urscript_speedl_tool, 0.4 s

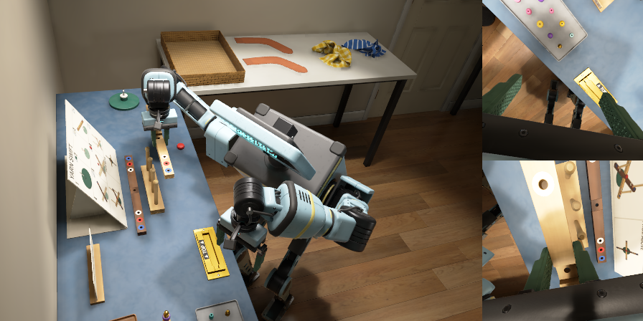R -175 928 1128, 1 100 0, -95 1 -32, 30. L 96 882 651, 0 100 0, -80 0 61, 110. Base. Camera 1147, 8 65 75, 99 -12 0

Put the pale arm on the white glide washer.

speedl(in_tool([0.000, 0.000, 0.000, 0.00, 0.00, 0.00]), a=5) # right
rq_move(254) # right
speedl(in_tool([0.000, 0.000, 0.000, 0.00, 0.00, 0.00]), a=5) # left
rq_move(0) # left
set_base([-0.012, -0.066, 0.006])
